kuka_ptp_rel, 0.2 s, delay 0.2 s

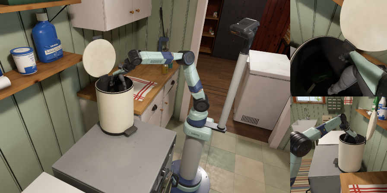R joints -15 26 42 61 -44 75 63, 528 363 317, -3 14 -99, 99 -14 -5, 96, tips 15 -12 123, 21 106 124, 4 107 125, -12 107 121, -28 104 102. Camera -69 1296 927, 34 -78 -53, -91 -41 3

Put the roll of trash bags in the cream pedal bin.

PTP_REL {A1 3.57, A2 -6.27, A3 0.72, A4 2.56, A5 3.56, A6 -1.83, A7 -3.41}
